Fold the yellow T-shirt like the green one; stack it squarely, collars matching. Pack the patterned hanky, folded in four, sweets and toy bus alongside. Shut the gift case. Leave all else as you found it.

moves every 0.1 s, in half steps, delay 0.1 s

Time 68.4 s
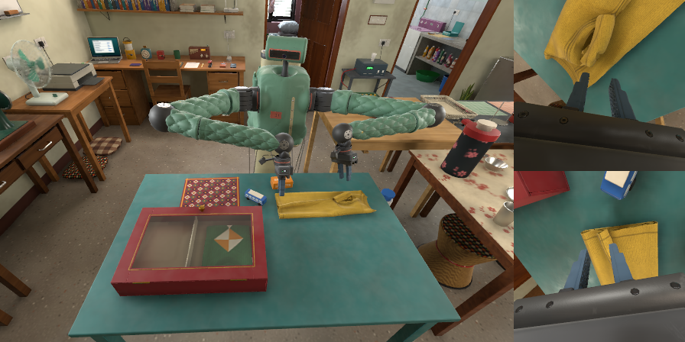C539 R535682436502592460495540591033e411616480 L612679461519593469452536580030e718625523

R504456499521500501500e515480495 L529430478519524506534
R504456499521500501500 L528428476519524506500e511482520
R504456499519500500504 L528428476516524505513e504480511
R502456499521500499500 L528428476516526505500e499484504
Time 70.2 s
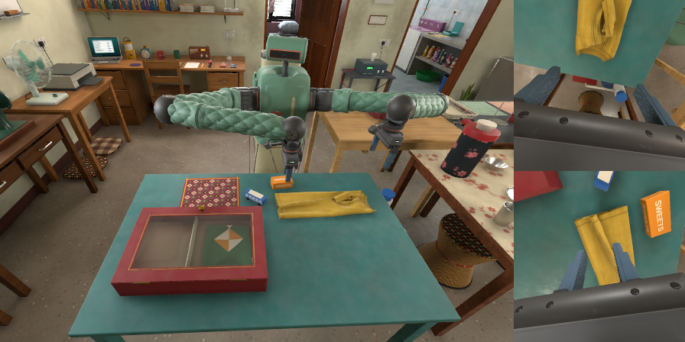C539 R538658435500600500495500600040e419606478 L630640447500600500495500600110e720615530

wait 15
R498512501 L484520497509504501490
R497528497 L470544491518508503480
R496536495 L462558487522510503500e467516445
R498534494 L464558487522510503488
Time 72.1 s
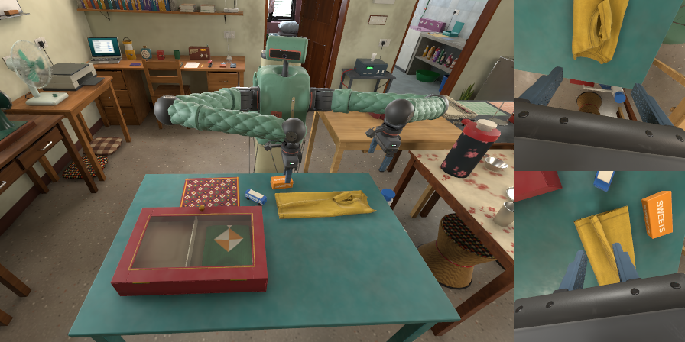C539 R538662434500600500495500600040e419608477 L627647445498600508498492600090e717617524

R499532496 L465556490522510503500
R499532498 L466554492521508501490
R499532498 L463554491523508501500
R499534496 L465554488522510503490e459522446
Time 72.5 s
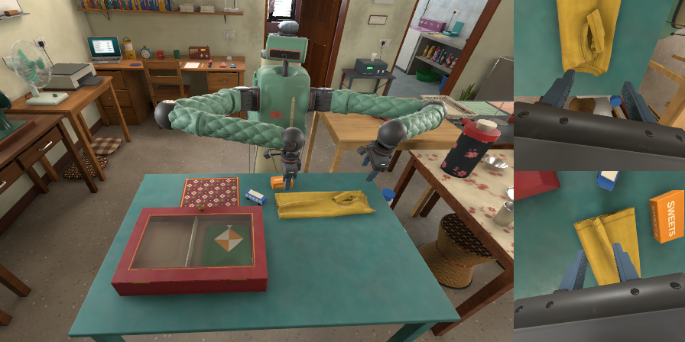C539 R538669433500600500495500600040e419612476 L620659443498597525505475597070e711621514

R496534495 L465554488522510503500
R497532497 L465552488522508503491
R499532496500498500500 L465554488522508503500
R499530496 L467550490520508504500e455518452
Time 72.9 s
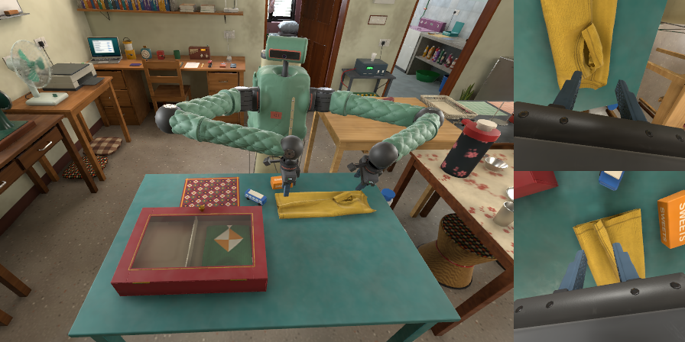C539 R538677432500600500495500600040e419616475 L613671440497591541512460591051e703626505

R499518498500500500500 L480530496513506502500e465506465
L492506501e482500483
Re507502496
hold
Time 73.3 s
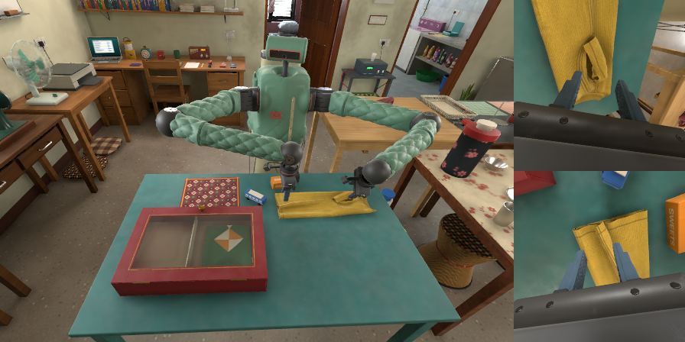C539 R538681431500600500495500600040e420617475 L609677438498588548516453587051e700626502

L498496501
R498500501
hold
L498496501
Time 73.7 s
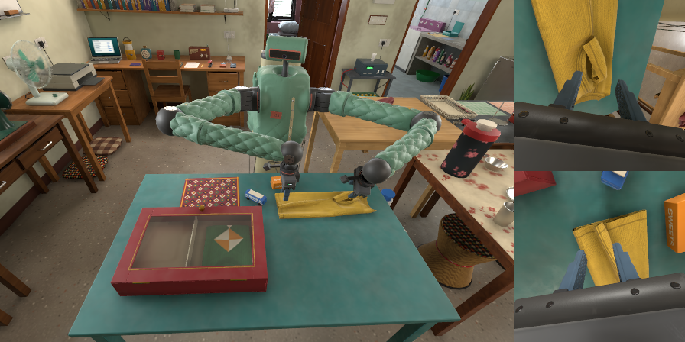C539 R538680431500600500495500600040e420616475 L609677438498588548516453587051e700626502

R499498503 L498496501
hold
hold
R497504499508504499500 L500506506504488499497
R495510497516506499496 L503514510508476498500
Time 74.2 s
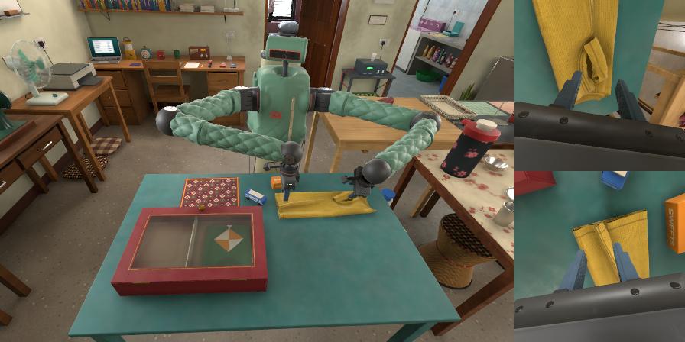C539 R538681431500600502496498600040e420617474 L609677438497587549513452587051e700626502

R494514496519508500500 L506520511511472496500
R494512496518508498500 L504518511511472494494
R495512497518508498500 L502516512511472494500
R495512497518508498496 L502516512511472496497
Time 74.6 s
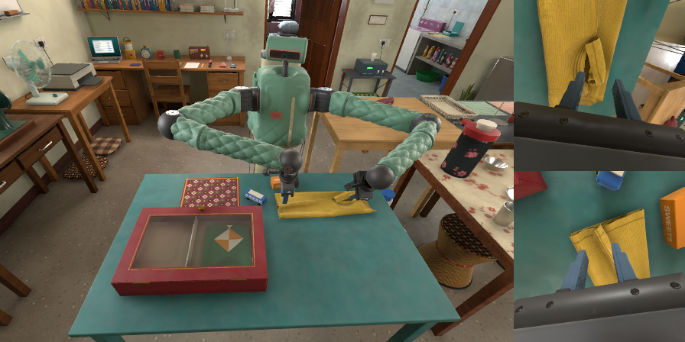C539 R538684430501599514500486599036e421620473 L610681440490584553496446584042e702628503

R494510496519508500500 L504518511511472496500
R496510495519506500500 L504518511511472496497e506514504
R495512497519506500500 L504518511511470496500e506512504
R495514497518508498500 L502516512510472497500
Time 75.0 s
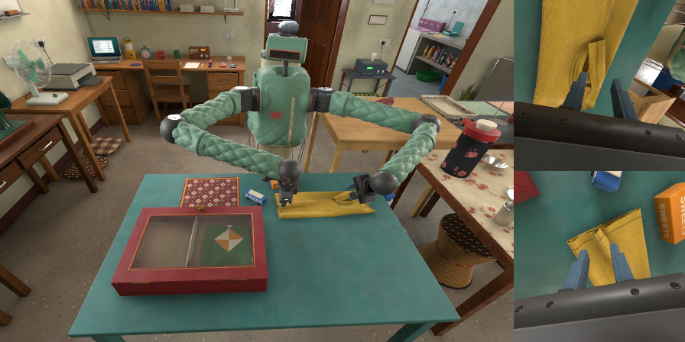C539 R537687428502596529506471595032e423625471 L612686442479579558476439575036e706631506

R497516503 L498516513506484498500
R498520507 L493518517
R499522511500500500500 L491518518
R499522511 L493516517
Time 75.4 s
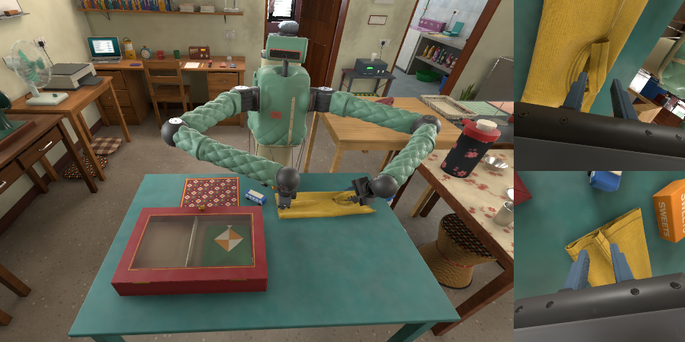C539 R537691429503594534508466594032e424627471 L611690445476578558470437572036e707633508

R499512509 L496510512
hold
hold
hold
hold
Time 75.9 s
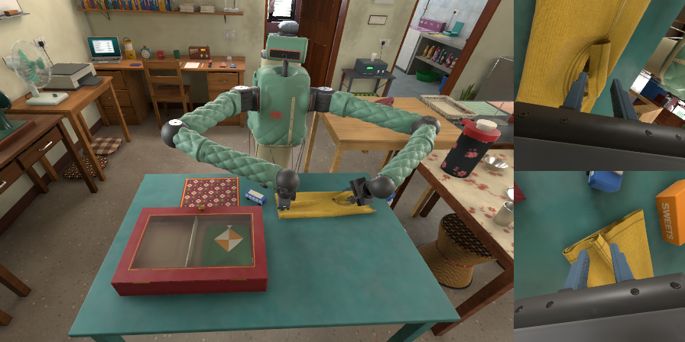C539 R537694430503594534508466594032e423629471 L610692446476578558470437572036e708634509

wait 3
L496496501499498498500
hold
L499496503500500500500
hold
R499500503 L497500503
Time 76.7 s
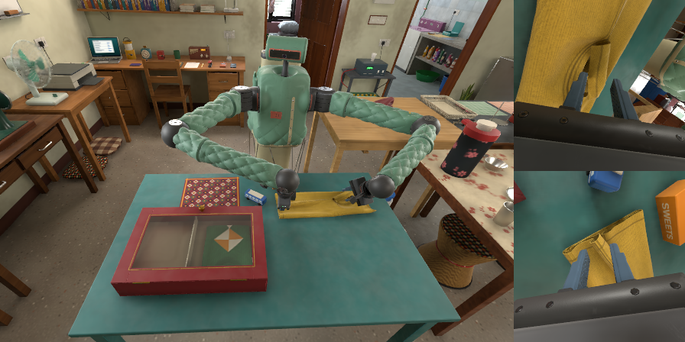C539 R537693430503594534508466594032e423629471 L610692446476578558470437572036e708634509

R499506504 L494506506
R498512507 L490510509
R498516507 L491510511
R498514507 L491510511
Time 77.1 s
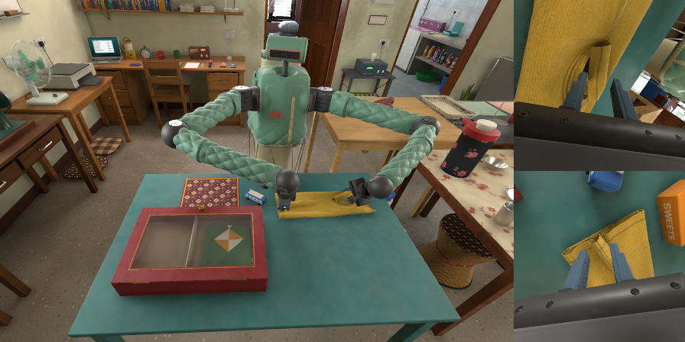C539 R537696431503594534508466594032e423630471 L609694447476578558470437572036e708635509

R499514509 L491510511
R498510507 L491508511
Re509510495 Le490502489
R499498503500498500497
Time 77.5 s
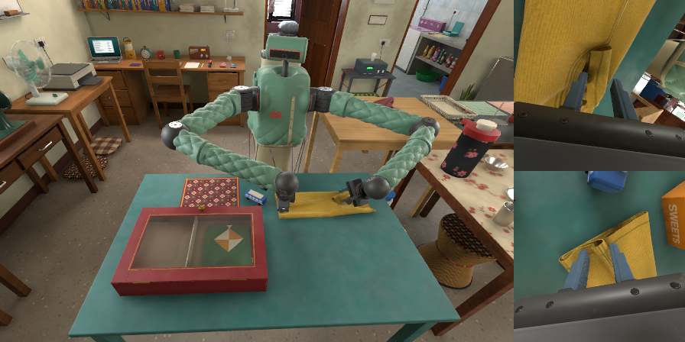C539 R537699432503594534508466594032e423632471 L608696449476578558470437572036e708636509

hold
R500496500500500500500 L498496501501500502500
hold
hold
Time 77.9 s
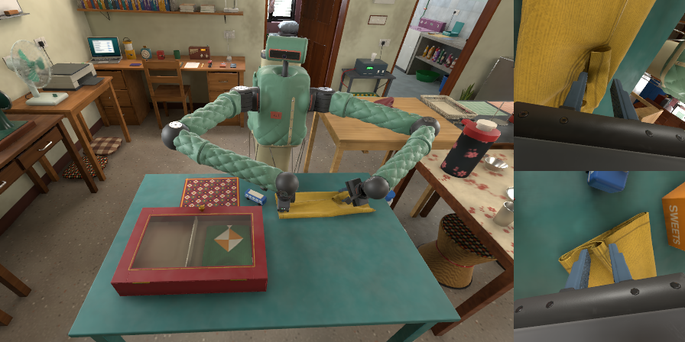C539 R537699432503594534508466594029e423631471 L608696449475578558470437572036e708636509

R497498503
hold
hold
L499498503
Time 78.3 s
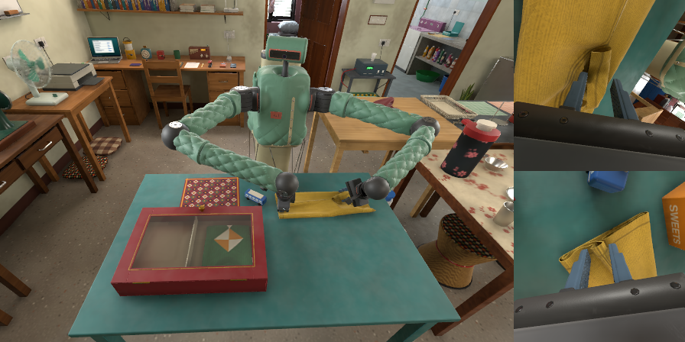C539 R537699432503594534508466594029e423632471 L608696449475577558470437571036e708636509

R501498502500500500497 L499498503500500500496
R500498500 L498498501
R497498499500500500492 L499500498499500498491
R497498499 L499500498
R497498499500500500497 L499500498500500500495
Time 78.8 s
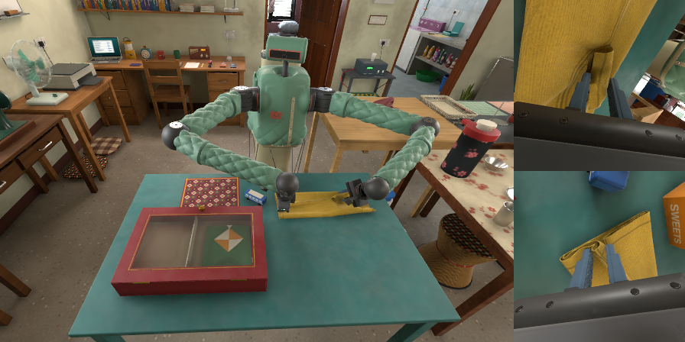C539 R537699431503594534508465593021e423632471 L608697449476578558470437571027e708636508

R497498499
R497498499500500500497 L500500500500500500495
R499500498 L499500498
R499500496500500500496 L499500498499500498496
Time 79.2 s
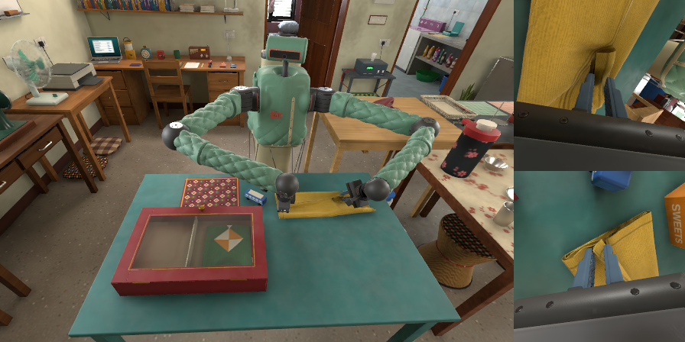C539 R537699431503594535508465593015e423632471 L608697448475577558470437571017e708636508

L499500498
R497498499500500500497 L499500498500500500496
R497498499 L499500498
R497498497500500500497 L499500498500500500497
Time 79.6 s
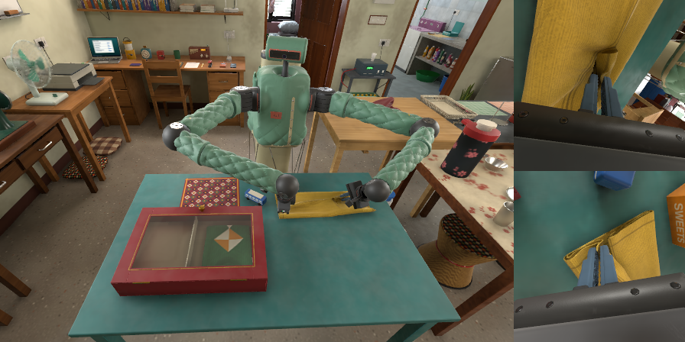C539 R537699430503594535508465593005e424632470 L608698447475577558470437571007e707636508

L499500498
R497498499 L499500498
R499500498 L499500498
R499500498 L500500500
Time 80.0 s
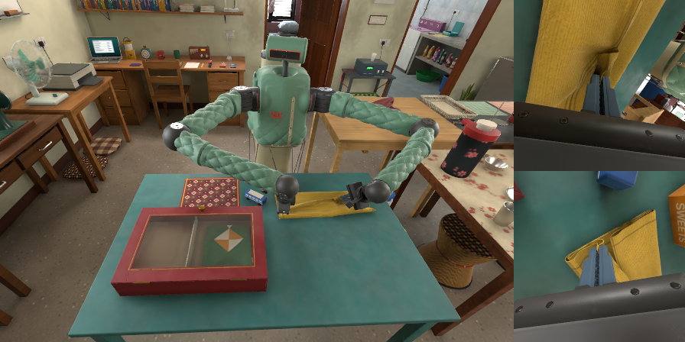C539 R537700429503594535508465593003e424632470 L609698447475577558470437571003e707637507

L500498500
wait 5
L499498503
hold
hold
L499496503
hold
hold
hold
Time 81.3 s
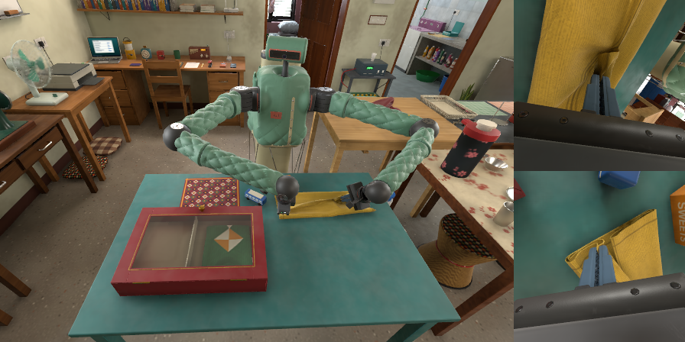C539 R537700429503594535508465593003e424632470 L609699447475577558470437571003e707637507

hold
R498486501497500499500e506492498 L494474500495506497500
R498474501496498499500e506488498 L491450499491512497500e484476484
R496468501496496499500 L489436497488516496500e482466483
R496470501496496499500 L490438495488516496500e479470480
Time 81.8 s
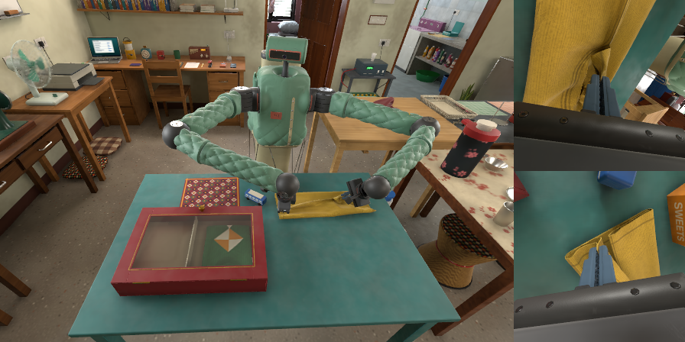C539 R537696429503594533507467594003e424629470 L608691446481581555474441577003e706632506

R497470497496494499500 L488440489486518496500e476474478
R499466492496494501500 L490438482486520496500e474470477
R501466489496492501500 L487436481487522498500
R500464487496492499500 L486436477487522498500
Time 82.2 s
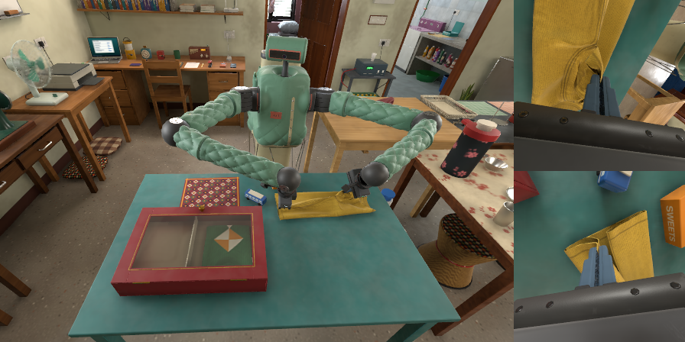C539 R536691427501595531503469595003e424627471 L606680443489586550482448584003e703627504

R498470482497492499500 L489448468489522497500
R498476475500494500500 L494460456491522499500
R500478468500494500500 L493464447493524498500e452476461
R502480468500492500500 L495468445494524500500e446454463
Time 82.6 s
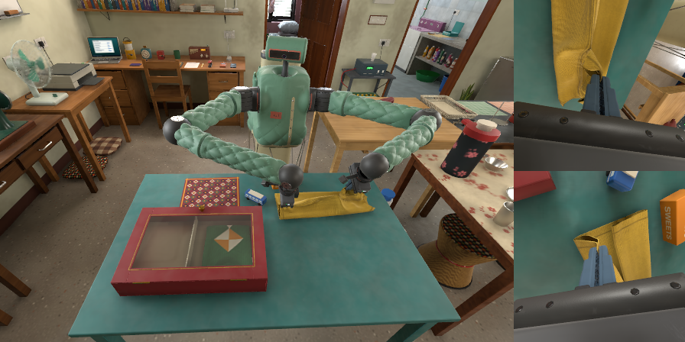C539 R537685422500596530498470596003e427624469 L605670433499589545498455589003e696620498

R501486464502494499500 L497480438496524499500e439450461
R498494463504498501500 L499494433497524499500e434460459
R500500460504500501500 L501502426499524498500e429470456
R501502460506500500500 L500504424500524500500e425470457
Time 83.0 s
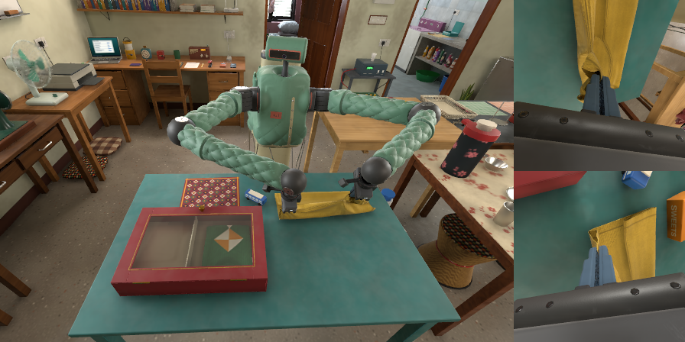C539 R537684413499595532496468595003e433624467 L605668419507590543513457589003e684610492

R500508462506500500500 L502520428502524499500e423492451
R501516464506500500500 L500534430504524499500e422514450
R501522464506500500500 L502546434504524499500e418516449
R499524465506500500500 L502546436503524497500e414516450
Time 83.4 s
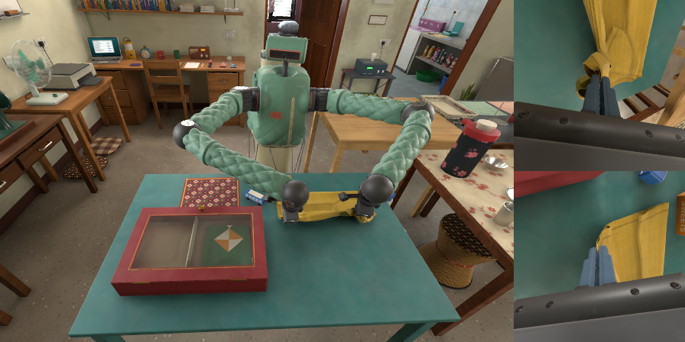C539 R538686406499593536496464593003e437626465 L605673406513589544526454585003e674608485

R500522473506500500500 L501548445505522496500e419530453
R499524479504500501500 L501552458505518496500e431548455
R503526482504500501500 L501554464505516496500e434550460
R501526483506500500500 L502550468503514497500e439552463
